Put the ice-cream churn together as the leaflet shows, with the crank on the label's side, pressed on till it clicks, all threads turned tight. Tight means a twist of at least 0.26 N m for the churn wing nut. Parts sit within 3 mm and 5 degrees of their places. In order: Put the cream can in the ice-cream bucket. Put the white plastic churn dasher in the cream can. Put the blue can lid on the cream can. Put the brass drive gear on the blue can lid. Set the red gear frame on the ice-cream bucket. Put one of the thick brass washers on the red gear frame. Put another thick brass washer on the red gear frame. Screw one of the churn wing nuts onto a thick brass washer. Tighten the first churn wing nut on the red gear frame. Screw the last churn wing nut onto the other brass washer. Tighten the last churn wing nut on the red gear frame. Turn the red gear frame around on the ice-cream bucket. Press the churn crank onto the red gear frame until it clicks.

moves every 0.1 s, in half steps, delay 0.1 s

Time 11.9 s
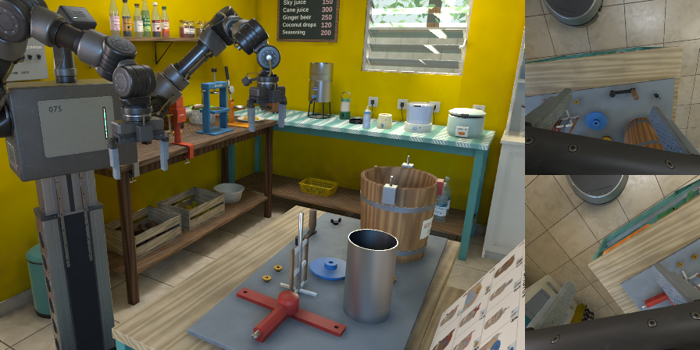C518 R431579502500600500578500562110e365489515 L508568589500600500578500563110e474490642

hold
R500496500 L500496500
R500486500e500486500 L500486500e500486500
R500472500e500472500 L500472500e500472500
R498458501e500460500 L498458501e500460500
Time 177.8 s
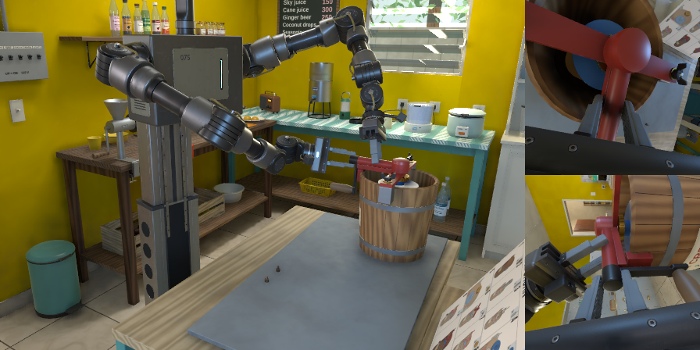C518 R577590582599511487487597479027e477558538 L592591572503588452452459423028e581488651

R520500482
L490500502
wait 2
R524500480 L488500503
R527500478
R531500477 L486500504
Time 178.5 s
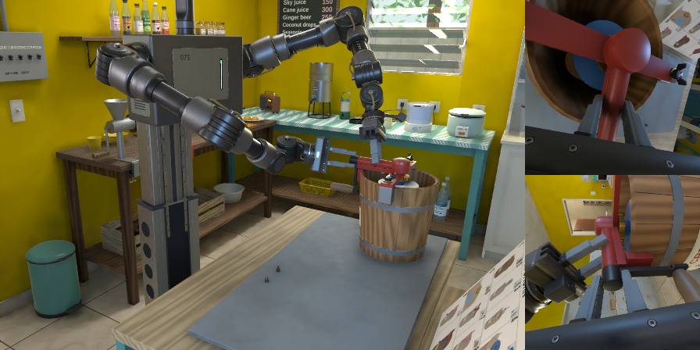C518 R578590582599511487487597479027e477558538 L593591572504588452452459422028e581488651

R530500475
R530500475
hold
hold
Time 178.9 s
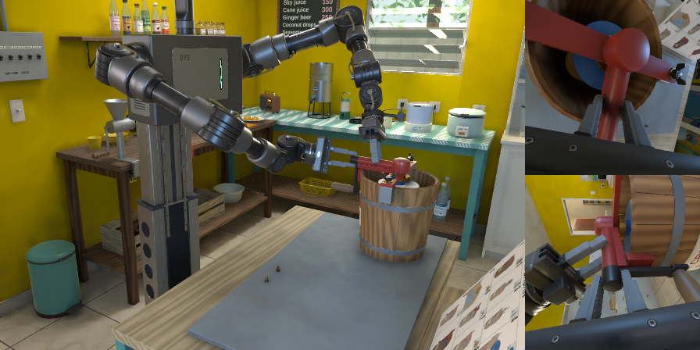C518 R578590582599511488486597479027e477558538 L593591572504587451451459423028e581488651

hold
R524502480
R518502483 L489506501
R512500488 L492508502
R507500492e496512506 L494508501
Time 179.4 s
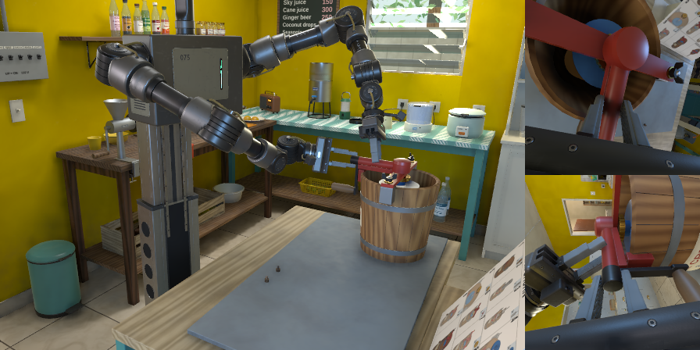C518 R578590581599511487487597479027e477558538 L592590572503587451452458423025e581488652

R502500495e494518507 L496508500
R496500497e493518503
Re497510504 L497508499
hold
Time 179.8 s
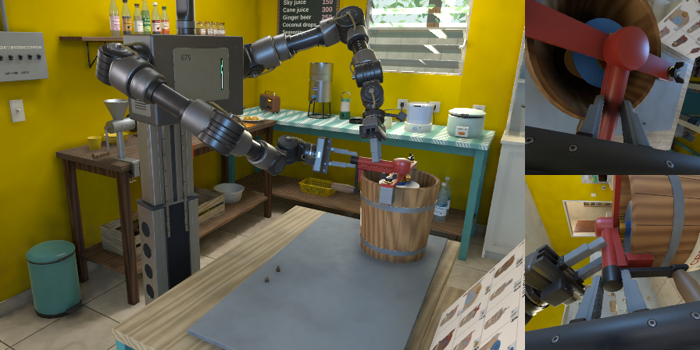C518 R578590581598511486487597478027e476561538 L592590572502587451452458423025e581487652

hold
hold
R497500499500502500516 L497506499501502502527
R498500496
hold
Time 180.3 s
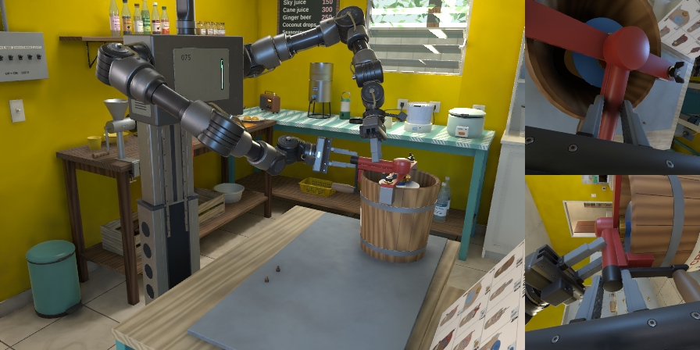C518 R578590581598510485487597478027e476561539 L592590572501587451452458423025e581487652

hold
hold
R497498504 L500496504
R475490518 L499474516
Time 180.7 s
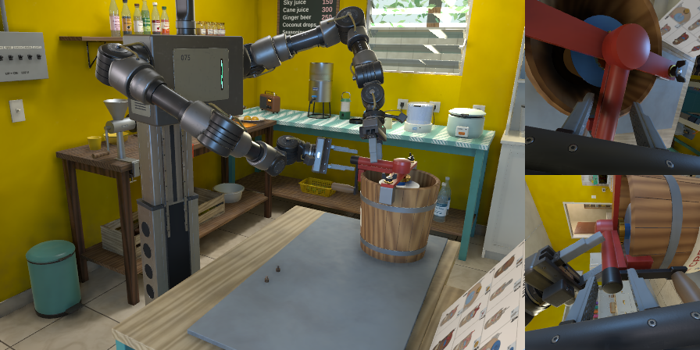C518 R578590581598510485486597479043e476561538 L592591571500587452452458423052e581488652

R456480529e497506499 L498450528
R457460527e499498494 L498430528
R471442518 L496422524
R484438508 L498422514
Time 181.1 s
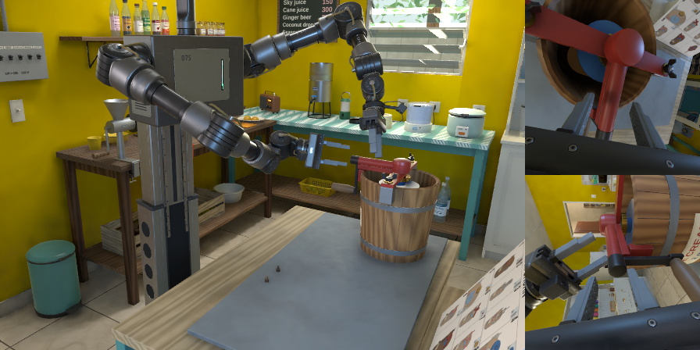C518 R572586585598511485486597479043e476561538 L592582576500587451452457423052e579482658

R491448504 L501432506
R496460502 L501444502
R498468501 L499452503
R498482501 L499462503
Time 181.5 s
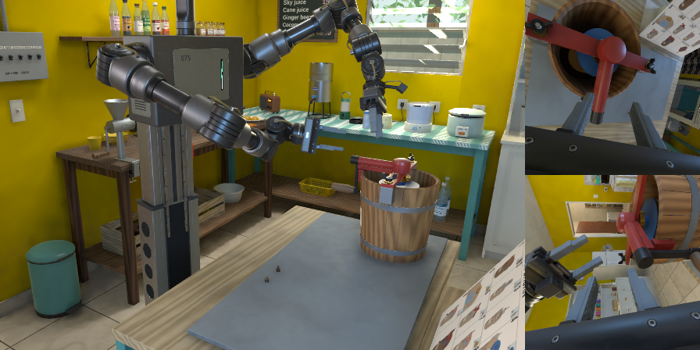C518 R569575587598511485486597479043e478555536 L592568578500587451452457423052e575474664

R498492501 L499470503
L498484501
hold
hold
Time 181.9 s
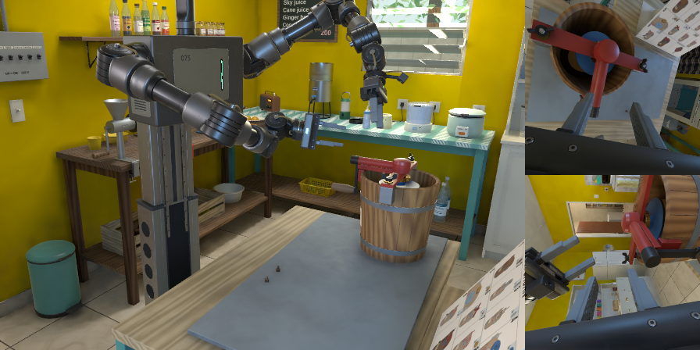C518 R569572587598510485486597479043e478554535 L592561579500587451452458423052e573470666

hold
hold
R498500501
hold
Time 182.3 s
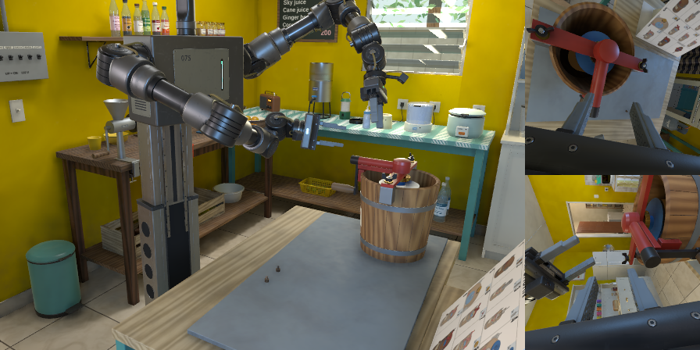C518 R569573587598510485486597479043e478554535 L592562578500587451452458423052e573470666

hold
hold
hold
hold
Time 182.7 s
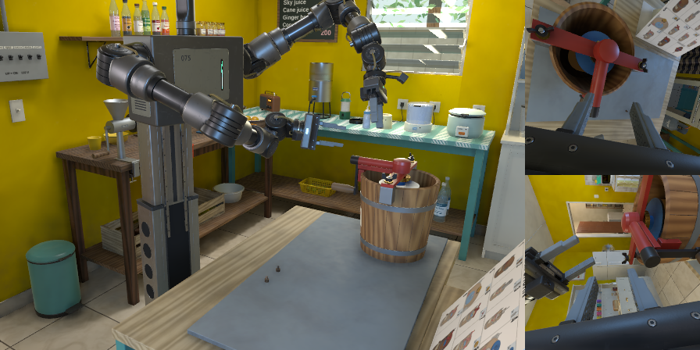C518 R569573587598510485486597479043e478554535 L592562579500587451452458423052e573470666

hold
hold
hold
hold
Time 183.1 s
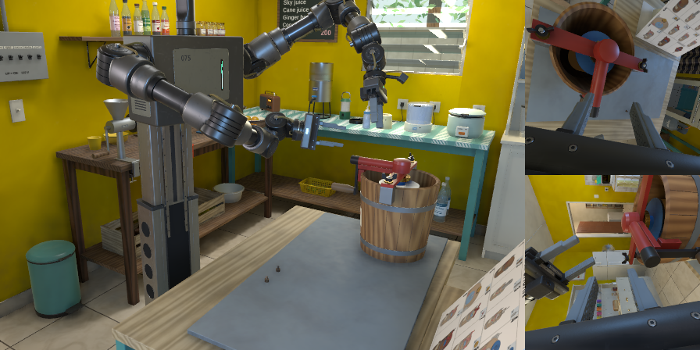C518 R569573587598510485486597479043e478554535 L592562579500587451452458423052e573470666

done
